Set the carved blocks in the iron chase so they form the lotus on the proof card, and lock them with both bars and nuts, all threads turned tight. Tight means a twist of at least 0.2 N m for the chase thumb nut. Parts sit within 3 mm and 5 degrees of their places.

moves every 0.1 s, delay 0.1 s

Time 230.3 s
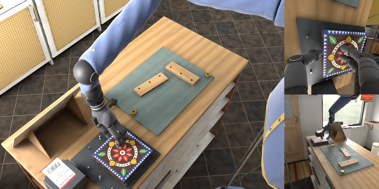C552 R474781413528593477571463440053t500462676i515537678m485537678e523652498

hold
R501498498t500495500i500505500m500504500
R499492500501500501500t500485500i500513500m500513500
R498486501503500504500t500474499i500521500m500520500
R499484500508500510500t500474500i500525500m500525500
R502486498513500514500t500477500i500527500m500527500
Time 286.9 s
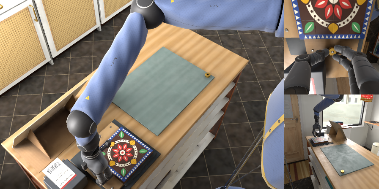C552 R461784373504600497573495431011t500482676i515517678m485514678e509657462

R501498500500518500500
R501498500500519501500
R501498500500518500500
R501499500500518500500
R501499500500519500500
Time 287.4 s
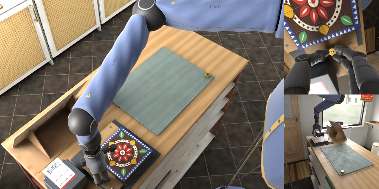C552 R461784373502600496543495410011t500482676i515516678m485514678e510661464

R501498500500518500500
R501499500500513500500
R501499499500509500500
R501499499500498500500m500476488
hold
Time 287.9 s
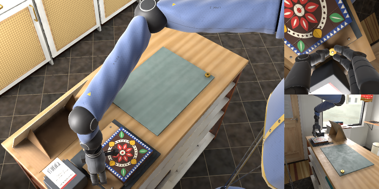C552 R462784373501600495518495402011t500482676i515516678m485515678e511665466

hold
hold
hold
R500499499501507500500
R500499500501515500500e498496497
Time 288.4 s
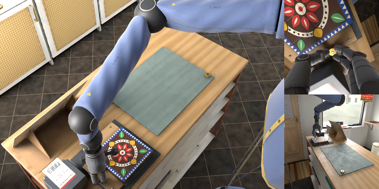C552 R462784373501600495521495402010t500482676i515516678m485515678e511665466

R500499500501518500500e497490498
R500499500500517500500
R500498500500511500500
hold
Rt500526487m500474488
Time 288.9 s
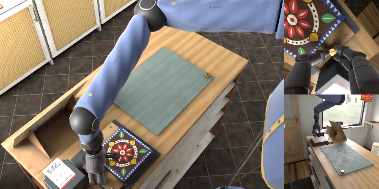C552 R462784374501600496497496400011t500483675i515515678m485516678e511663466

hold
R501499499500500500500
hold
hold
hold
R501499499500500500500
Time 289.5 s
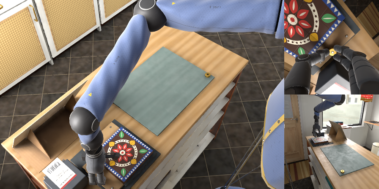C552 R462784373501600496498496400011t500483675i515515678m485516678e511663466

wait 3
Rt500525488i500480491
Rt500512495i500490496m500487495
Rt500499500i500500501m500500501
Rt500498500i500502500m500501500
Rt500498500i500503500m500502500
Rt500497500i500504499m500503499
